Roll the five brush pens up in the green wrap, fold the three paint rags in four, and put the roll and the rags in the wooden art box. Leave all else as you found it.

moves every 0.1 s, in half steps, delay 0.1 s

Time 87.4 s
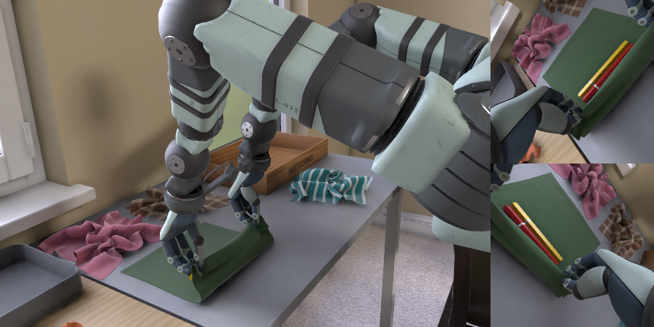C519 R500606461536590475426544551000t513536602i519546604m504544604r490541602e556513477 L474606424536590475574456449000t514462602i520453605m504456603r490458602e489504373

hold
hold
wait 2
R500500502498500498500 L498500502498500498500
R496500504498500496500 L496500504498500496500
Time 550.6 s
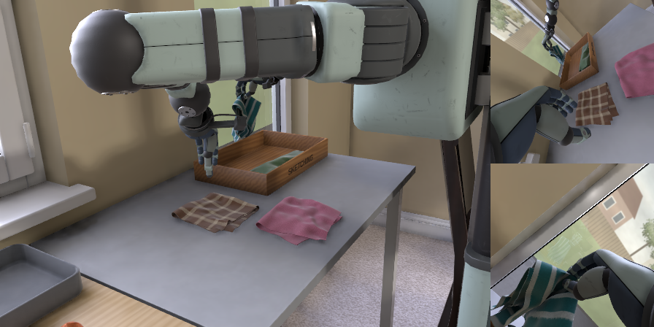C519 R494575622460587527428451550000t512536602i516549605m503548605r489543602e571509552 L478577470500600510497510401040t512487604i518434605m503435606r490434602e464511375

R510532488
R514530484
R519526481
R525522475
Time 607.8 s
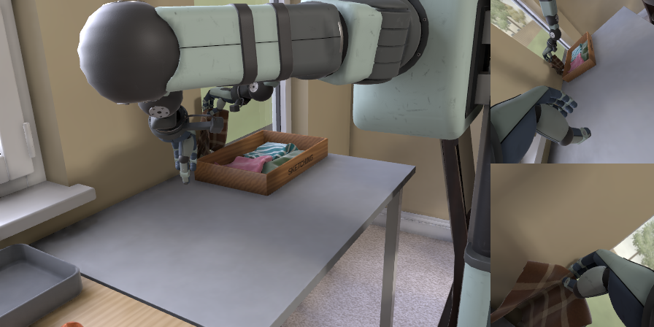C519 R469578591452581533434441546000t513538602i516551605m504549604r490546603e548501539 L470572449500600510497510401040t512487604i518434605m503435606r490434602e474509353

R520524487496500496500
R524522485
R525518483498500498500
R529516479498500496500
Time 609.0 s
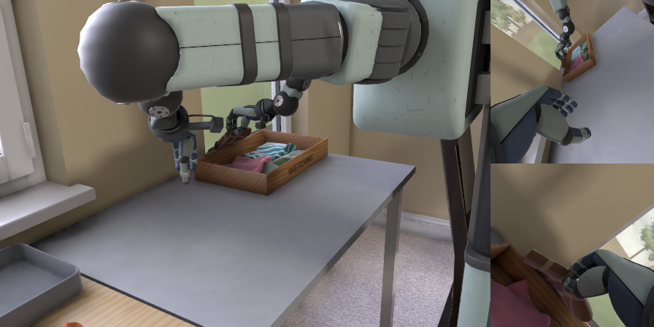C519 R487591578458586529429449549000t513538602i516551605m504549604r490546603e550499540 L470572449500600510497510401040t512487604i518434605m503435606r490434602e474509353

R531520479496500496500
R531520479498500496500
R531520479498500496500
R531522479496500494500
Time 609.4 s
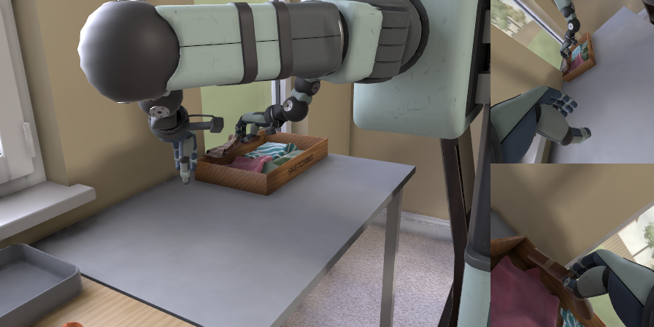C519 R494596573460588527428452550000t513538602i516551605m504549604r490546603e551499540 L470572449500600510497510401040t512487604i518434605m503435606r490434602e474509353

R531522477496500494500
R529522479496500494500
R527522481496500494500
R525518483496500494500
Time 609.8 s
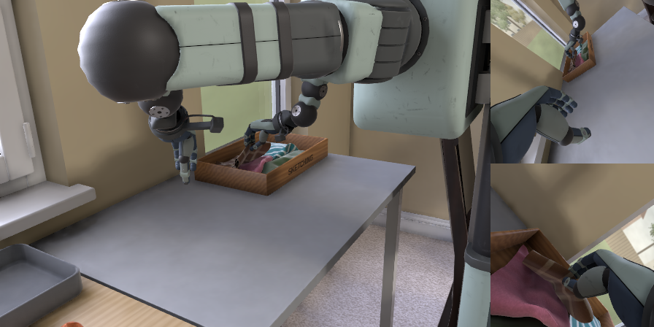C519 R501601569464590525426457551000t513538602i516551605m504549604r490546603e551501540 L470572449500600510497510401040t512487604i518434605m503435606r490434602e474509353

R524516485496500496500
R518512487496500496500
R514508492
R508504496
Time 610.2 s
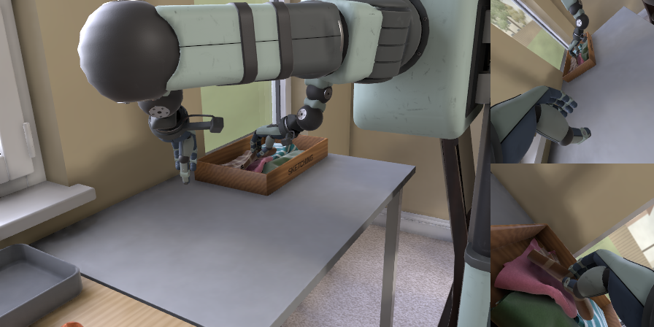C519 R505604566468592522424461553000t513538602i516551605m504549604r490546603e550502540 L470572449500600510497510401040t512487604i518434605m503435606r490434602e474509353

hold
hold
hold
R504502498
R506506498
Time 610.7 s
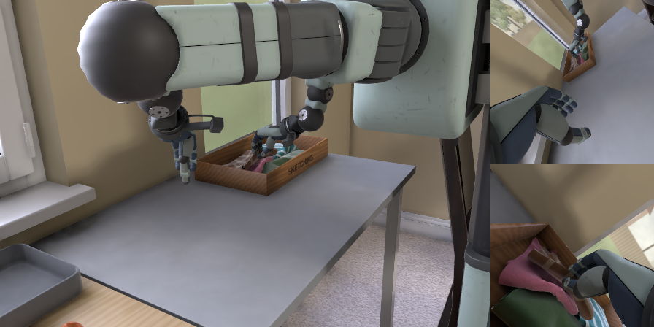C519 R505605566468592522424461553000t513538602i516551605m504549604r490546603e550502541 L470572449500600510497510401040t512487604i518434605m503435606r490434602e474509353

R506508498
R506510496
R506508496
R504506498
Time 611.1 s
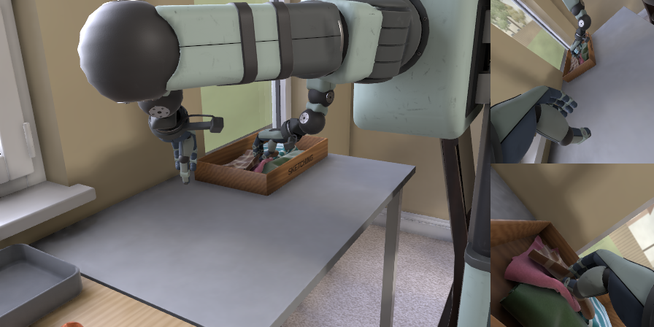C519 R506607565468592522424461553000t513538602i516551605m504549604r490546603e550504540 L470572449500600510497510401040t512487604i518434605m503435606r490434602e474509353

hold
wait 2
Rt501511495i501489496m500497499
R504498498500500498500t501509496i501490497
Rt500505498i500493498m500498500r500501500
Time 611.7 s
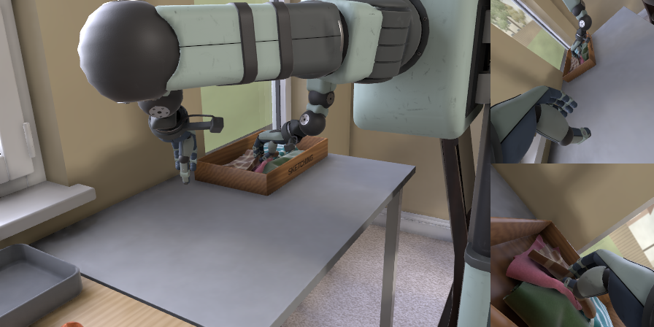C519 R506608565468592522424461553000t514538602i517550605m504549604r490546603e550505540 L470572449500600510497510401040t512487604i518434605m503435606r490434602e474509353

Rt499496501i500497499m500501500r500504500
R504498500498500498500t499488502i500504500m500505500r500509500
R504496500t499490502i500501500m500502500r500504500
R504494498498500498500t499489502i500505501m500504501r500505500
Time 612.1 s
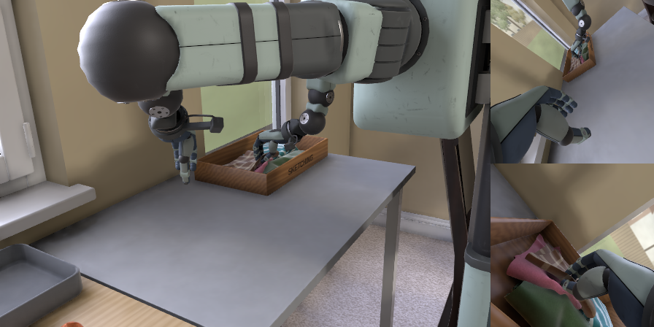C519 R507607565469593521424463553008t513531603i518551605m504552604r490552603e550504541 L470572449500600510497510401040t512487604i518434605m503435606r490434602e474509353

R504494498498500498500t500495501i500502501m500502501
R504494498498500498500t500494500i500505500m500505500r500505500
R504496498498500498500t500499500i500501500m500501500r500501500
R506494498498500496500t500496500i500504500m500503500r500503500
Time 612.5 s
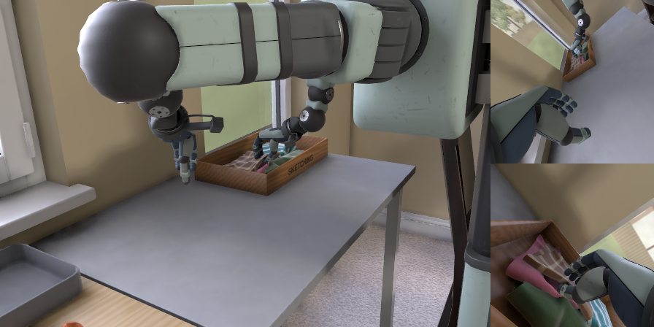C519 R507606564471594520423465553020t513523604i518555605m504556605r490556603e551502541 L470572449500600510497510401040t512487604i518434605m503435606r490434602e474509353

R506492498498500496500t500498500i500502500m500501500r500501500
R506490498498500496500t500495500i500505500m500505500r500505500
R508490496496500494500t500499500i500501500m500501500r500501500
R508484494494500494500t500496500i500503500m500504500r500504500
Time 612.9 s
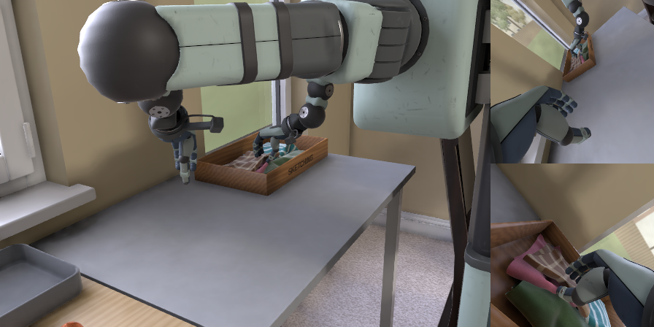C519 R508605564474595518422468554026t513520604i518559605m504558605r490559603e551500541 L470572449500600510497510401040t512487604i518434605m503435606r490434602e474509353

R510480494494500494500t500499500i500501500m500501500r500501499
R512476494496500492500t500495500i500504500m500505500r500505499
R514476494496500492500t500499500i500501500m500501500r500501500
R514472494494500492500t500496500i500504500m500504500r500504500
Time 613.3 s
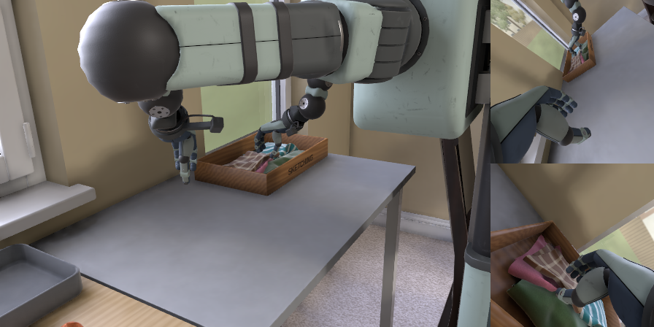C519 R510601562479597514420475555032t513517604i518561605m503562605r490562602e552493540 L470572449500600510497510401040t512487604i518434605m503435606r490434602e474509353

R516468496494500492500t500499500i500501500m500501500r500501500
R518460497494500492500t500495500i500504500m500504500r500504500
R522458499494500492500t500499500i500501500m500501500r500501500
R526454501494500492500t500496500i500504500m500504500r500504500
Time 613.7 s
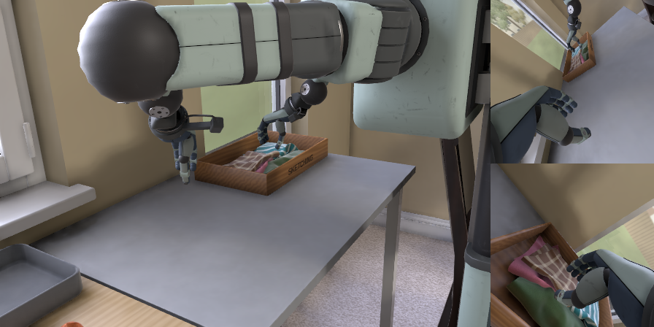C519 R514593561485598510419482556038t512514604i518564605m503565605r489565602e555484538 L470572449500600510497510401040t512487604i518434605m503435606r490434602e474509353

R528454503496500492500t500499500i500501500m500501500r500501500
R528456505496500492500t500496500i500504500m500504500r500504500
R528460505494500494500t500499500i500501500m500501500r500501500
R532462507494502494500t500496500i500504500m500504500r500504500
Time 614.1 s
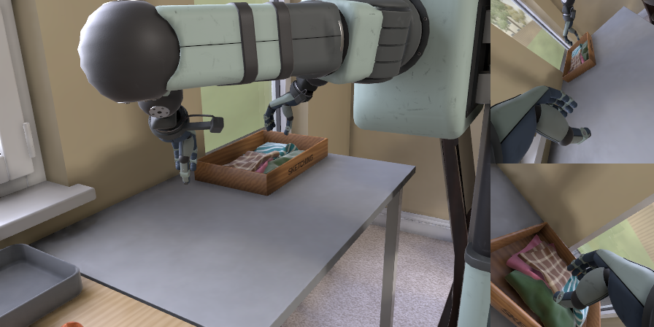C519 R520583562491599506418490556044t512511604i518568605m503568605r489568602e562471535 L470572449500600510497510401040t512487604i518434605m503435606r490434602e474509353

R536464509494504492500t500499500i500501500m500501500r500501500
R540464513494504492500t500496500i500504500m500504500r500504500
R544464515494504492500t500499500i500501500m500501500r500501500
R549464517494506492500t500495500i500504500m500504500r500504500e536470489
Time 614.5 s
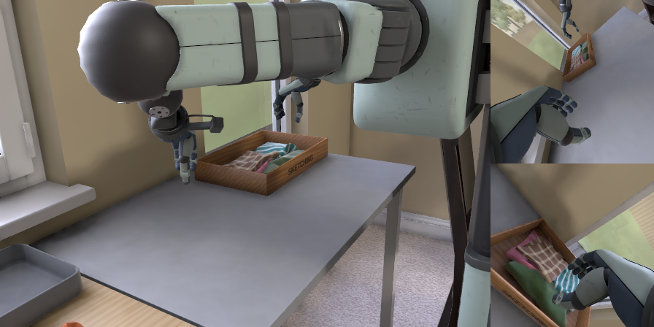C519 R528576565496600502419496559049t512509604i518570606m503571605r489571602e567465533 L470572449500600510497510401040t512487604i518434605m503435606r490434602e474509353

R549466517496508492500t501498500i500501500m500501500r500501500e534472487
R545472517496508492500t501495500i500504500m500504500r500504500
R538476515496506494500t500498500i500502500m500501500r500501500
R530480511496504496500t500496500i500505500m500504500r500505500
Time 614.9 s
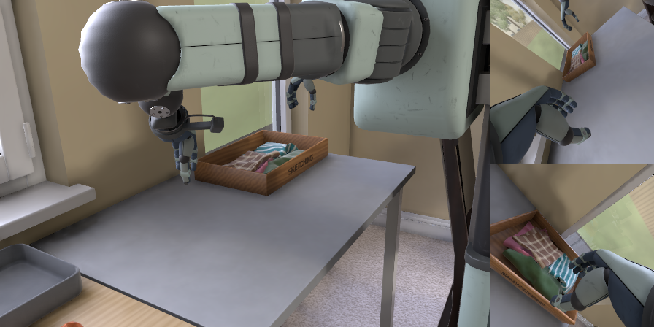C519 R537570568502600498423503563055t513505605i518573606m503573605r489574602e574459530 L470572449500600510497510401040t512487604i518434605m503435606r490434602e474509353

R522486507498504498500t500493500i500507500m500507500r500507500
Rt500490500i500509500m500510500r500509500
Rt500489499i500510499m500511500r500510500
R502500500t500491499i500508499m500510500r500510500
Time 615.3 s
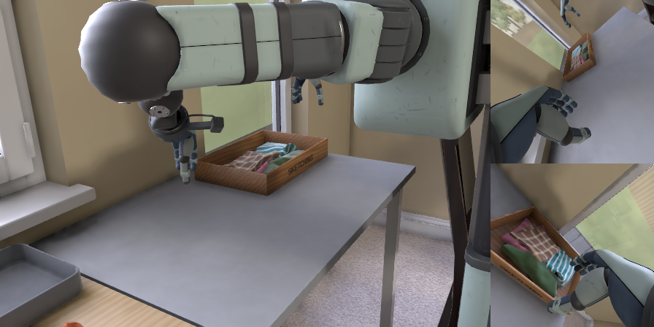C519 R541567570503600497424505565073t513497605i518582606m503582605r489582602e577457529 L470572449500600510497510401040t512487604i518434605m503435606r490434602e474509353

Ri500506499
hold
hold
R498504506t500503501i500497501m500497500r500496500
R494508512500498500500t500508502m500499500r500493500
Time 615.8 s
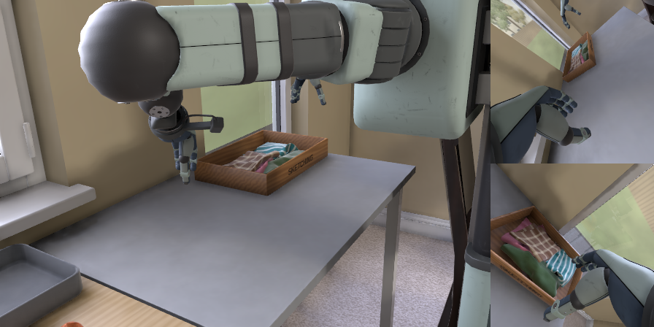C519 R541567570503600497424505565081t513490603i518588605m503590605r489590602e577457529 L470572449500600510497510401040t512487604i518434605m503435606r490434602e474509353

R493514518t500516503i499494502m500496500
R491516522502498502500t500504500i500499500m500498500r500500499
R489520524502496502500t500502500i500498500m500495500r500498500
R487520526t500499499i500498499m500494500r500495500
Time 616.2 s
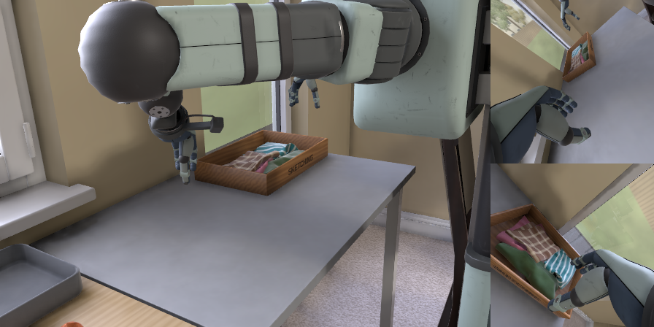C519 R539570574503600497423504564071t513501606i518583606m503586605r489584602e576460532 L470572449500600510497510401040t512487604i518434605m503435606r490434602e474509353

R485522530502498502500t500502500i500494500m500492500
R485524530502496504500t500504500i500492500m500490500r500494500
R487526530t500506500i500491500m500490500r500495500
R487526530502498502500t500504500i500497500m500495500r500494500
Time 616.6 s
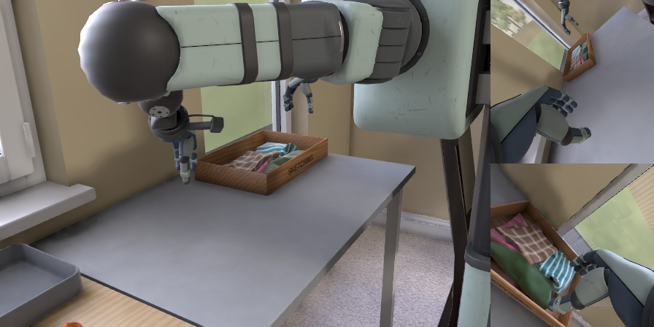C519 R535576581501600498421502562062t513502605i518576606m503576605r489578602e573469539 L470572449500600510497510401040t512487604i518434605m503435606r490434602e474509353

R487526528502496502500t500505500i500497500m500495500r500495500
R487526524502496502500t500507500i500496500m500495500r500494500
R489526522t500509500i500492500m500495500r500492500
R491524518t500509500i500490500m500495500r500494500
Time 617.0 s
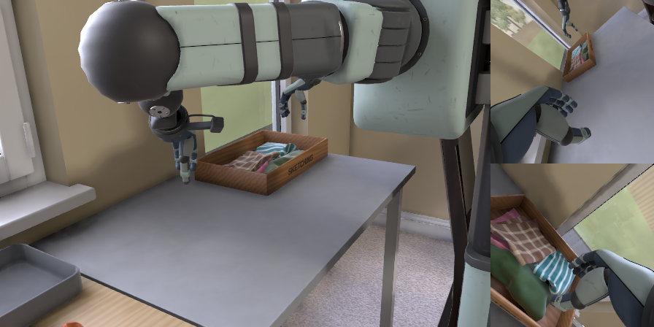C519 R532582587501600499420501560051t513507605i518572606m503570606r489572602e572474542 L470572449500600510497510401040t512487604i518434605m503435606r490434602e474509353

R494522516500498500500t500507500i500496500m500495500r500495500
R494522514t500503500i500496500m500495500r500495500
R494526514502498502500t500504500i500495500m500494500r500495500
R494528512502498502500t500505500i500493500m500494500r500495500
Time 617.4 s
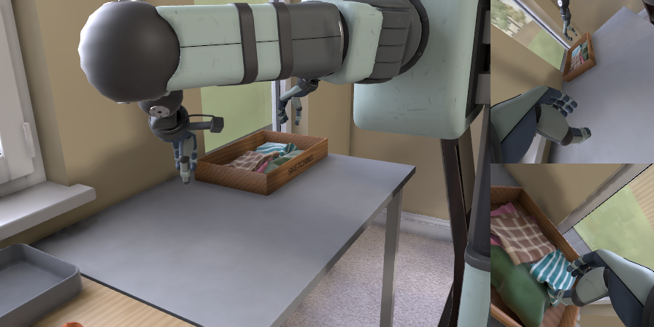C519 R530587591501600499419501559035t513516605i518564606m503564606r489565602e570481545 L470572449500600510497510401040t512487604i518434605m503435606r490434602e474509353

R494528512500498500500t500506500m500494500r500495500
R492526512500498500500t500506499i500495499m500498500r500493500
R494526512500498500500t500502499m500498499r500499500
R496526510t500504500i500496500m500496500r500498500
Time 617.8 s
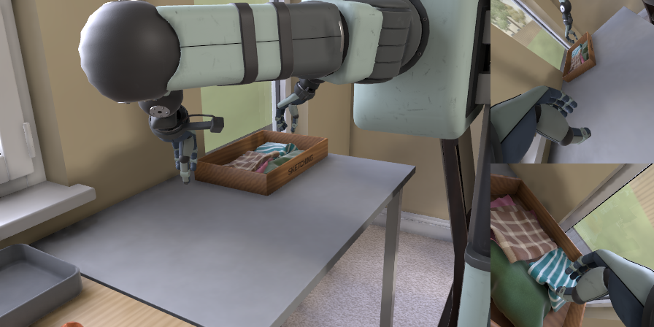C519 R528593594500600499419500558023t513522605i518557606m503557606r489558602e569488547 L470572449500600510497510401040t512487604i518434605m503435606r490434602e474509353

R496524510t500502500i500499500m500499500r500496500
R496522508t500508498i500496499m500498499r500493500
R496518506500498500500t500501500i500498500m500498500r500498500
R498516506t500503500i500496500m500495500r500497500
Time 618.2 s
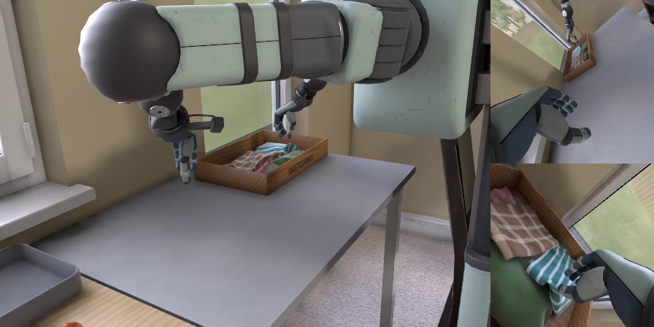C519 R527599597500600499418501558016t513526604i518553605m503555605r489554602e567494549 L470572449500600510497510401040t512487604i518434605m503435606r490434602e474509353

R500512504r500496500
R500506500t500503500i500496500m500495500
Ri500498500m500499500r500497500
R500500498t501510497i500494498m500497499
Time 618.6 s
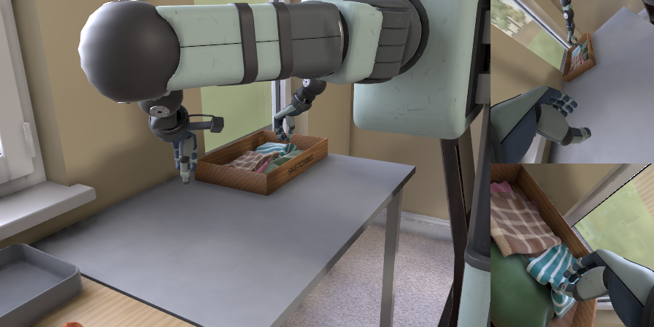C519 R526602598500600499418501557009t513529604i518549605m503550605r489549602e567498550 L470572449500600510497510401040t512487604i518434605m503435606r490434602e474509353

Rt500501500i500499500m500498500
Rt500503499i500498500m500498500
R502498500t500508497i500495498m500497499
Rt499498501i500501500m500501500
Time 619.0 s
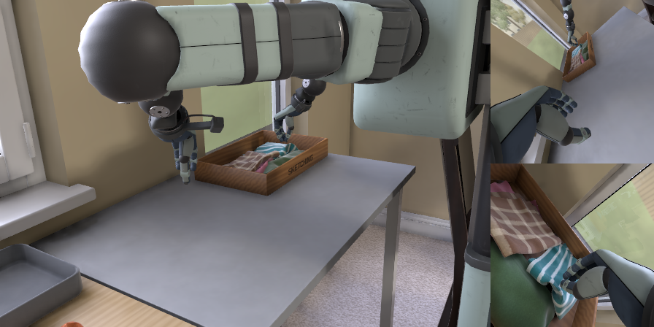C519 R526602598500600499418501557002t513533603i518546605m503548605r489548602e567498550 L470572449500600510497510401040t512487604i518434605m503435606r490434602e474509353

Rt500501500i500499500m500499500
R502502498t500495502i500503501m500501501
R502504498
R504506496
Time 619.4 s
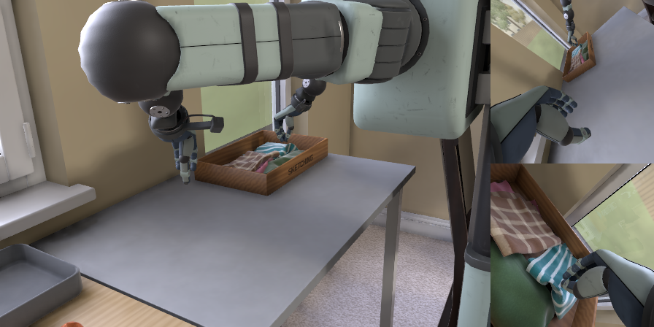C519 R526603598500600499418501557001t513533604i518546605m503547605r489548602e567499550 L470572449500600510497510401040t512487604i518434605m503435606r490434602e474509353

R504508496
R504508496
R504508498
R504510498
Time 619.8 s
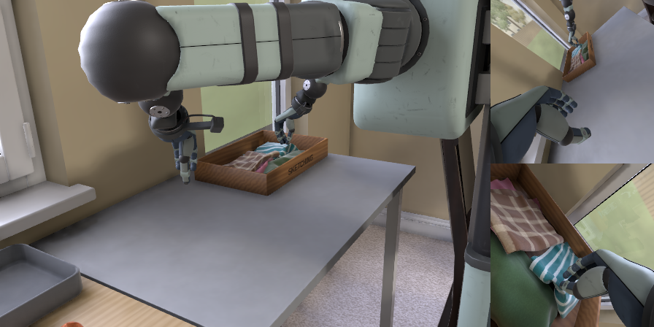C519 R526605597500600499418501557004t513531604i518548605m503547605r489548602e567500550 L470572449500600510497510401040t512487604i518434605m503435606r490434602e474509353

R504510496
R506510496
R506508498
R504508498
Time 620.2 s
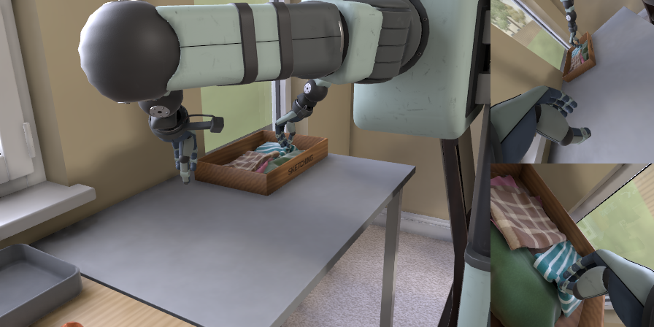C519 R527607597500600499418501557004t513531604i518548605m503547605r489548602e567502550 L470572449500600510497510401040t512487604i518434605m503435606r490434602e474509353

R504510496
R504510496
R504510498
R504508498
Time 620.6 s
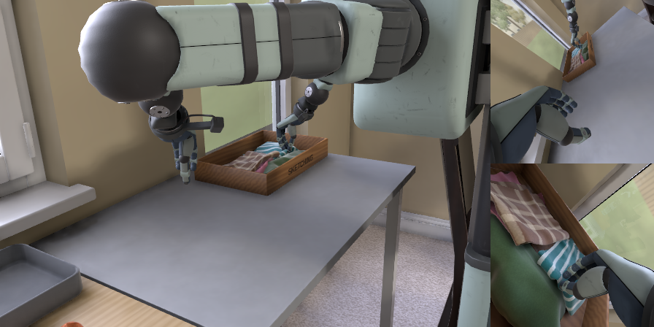C519 R528609596500600499418501557004t513531604i518548605m503547605r489548602e567503550 L470572449500600510497510401040t512487604i518434605m503435606r490434602e474509353

R504508496
R504510496
R504508498
R504506498
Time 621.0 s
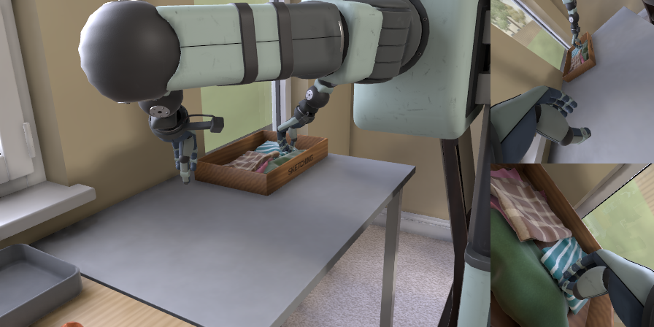C519 R528612596500600499418501557004t513531604i518548605m503547605r489548602e567506551 L470572449500600510497510401040t512487604i518434605m503435606r490434602e474509353

R504506498
hold
R502498498
hold
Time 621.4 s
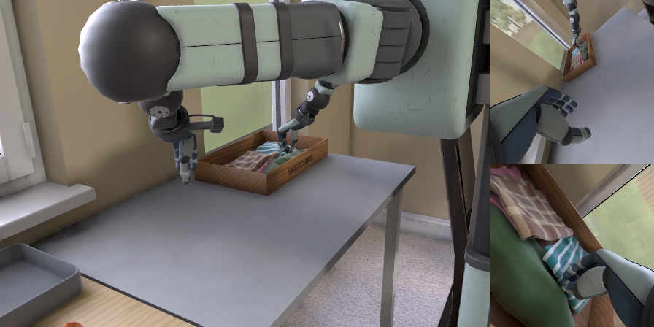C519 R528613596500600499418500557004t513532604i518548605m503547605r489548602e567506551 L470572449500600510497510401040t512487604i518434605m503435606r490434602e474509353

hold
hold
hold
hold
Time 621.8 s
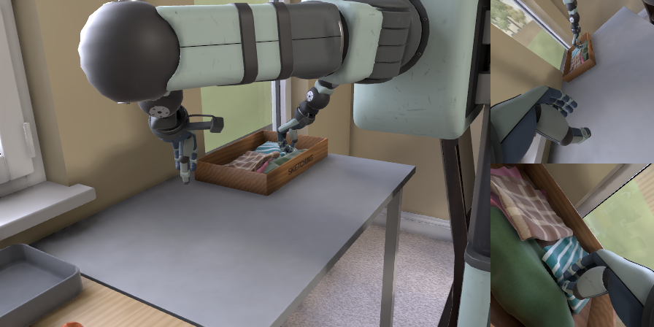C519 R528612596500600499418501557004t513531604i518548605m503547605r489548602e567506551 L470572449500600510497510401040t512487604i518434605m503435606r490434602e474509353

hold
Rm500501500
Rt499499501
hold
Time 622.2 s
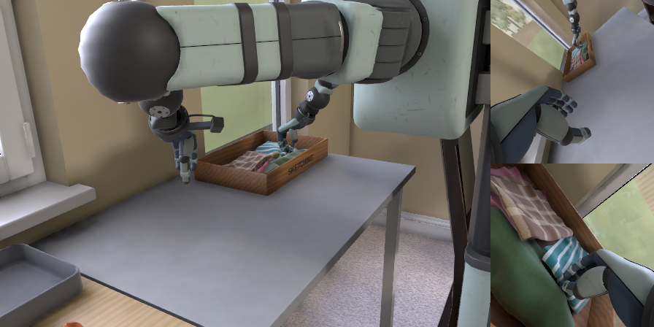C519 R528612596500600499418501557004t513531604i518548605m503548605r489548602e567506551 L470572449500600510497510401040t512487604i518434605m503435606r490434602e474509353

hold
R500494500
R500488500
R500480500502500500500t500499500m500499500
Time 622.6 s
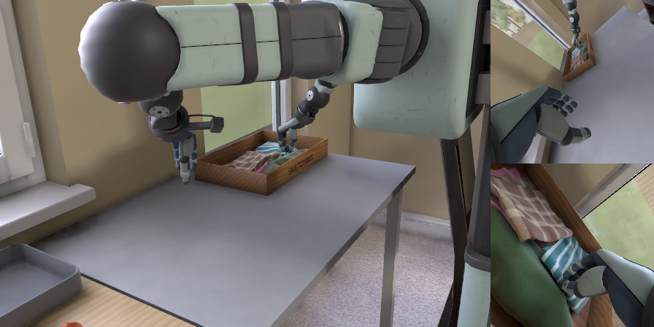C519 R528612596500600499418501557005t512531605i518548605m503548605r489548602e567505551 L470572449500600510497510401040t512487604i518434605m503435606r490434602e474509353

R500474500
R500472498t501500499
R502470498
R500468500502498502500
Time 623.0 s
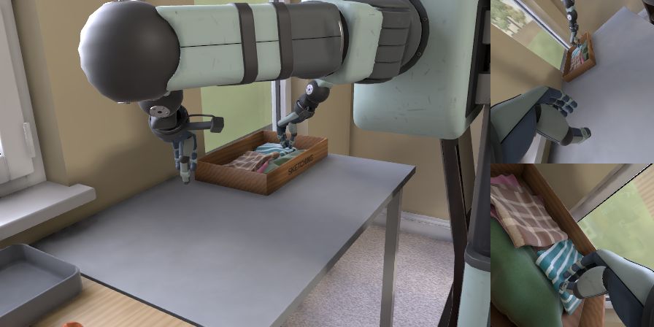C519 R528607596500600500418500557004t512531605i518548605m503547605r489548602e567501550 L470572449500600510497510401040t512487604i518434605m503435606r490434602e474509353

R500470500t500498500i500502500m500502500r500502500
R502470498500500500500t500497500i500503500m500503500r500503500
R504468496t500498500i500502500r500502500
R504468494t500496500i500504500m500505500r500504500
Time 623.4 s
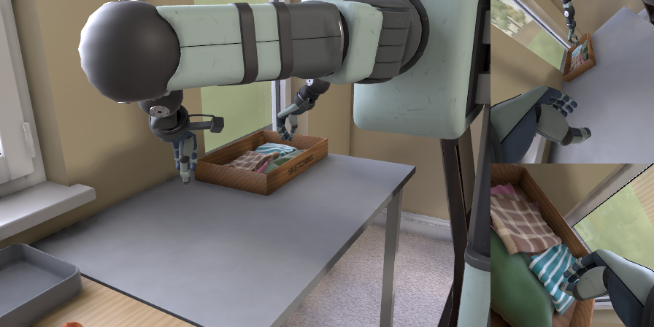C519 R528600596500600501418499557008t513529604i518550605m503549605r489550602e568495549 L470572449500600510497510401040t512487604i518434605m503435606r490434602e474509353

R506468492t500498500i500502500m500502500r500502500
R508466490498502498500t500495500i500505500m500505500r500505500
R508466488t500498500i500502500m500501500r500502500
R510466488500502500500t500495500i500504500m500505500r500504500
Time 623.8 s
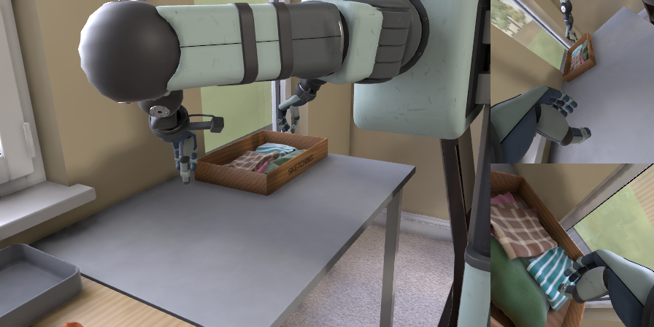C519 R529593594501600500418500557016t512525604i518554605m503554605r489554602e569488548 L470572449500600510497510401040t512487604i518434605m503435606r490434602e474509353

R510466486500502500500t500498500i500501500m500502500r500501500
R510466486t500495500i500505500m500505500r500504500
R510468486500502498500t500499500i500502500m500501500r500502500
R512472484t500496500i500505500m500504500r500505500
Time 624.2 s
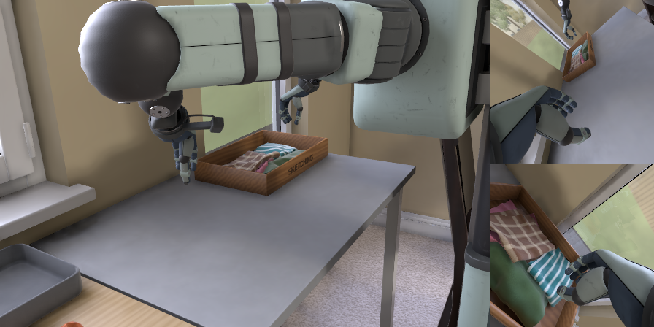C519 R531586592501600500419501558023t512521604i518557605m503558605r489557602e571481545 L470572449500600510497510401040t512487604i518434605m503435606r490434602e474509353

R512474484498502500500t500498500i500501500m500501500r500502500
R511474482498502500500t500495500i500504500m500505500r500504500
R515476480t500498500i500501500m500501500r500501500
R517476477500502498500t500496500i500504500m500504500r500504500
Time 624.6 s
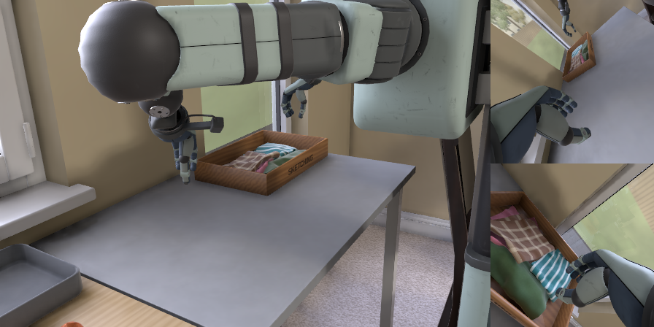C519 R533580588501600499419502559030t512518604i518561605m503561605r489561602e572474542 L470572449500600510497510401040t512487604i518434605m503435606r490434602e474509353

R517476473498504498500t500499500i500501500m500501500r500501500
R521476471t500495500i500505500m500505500r500504500
R523476469500502500500t500499500i500501500m500501500r500501500
R523476467500504500500t501496500i500504500m500504500r500504500
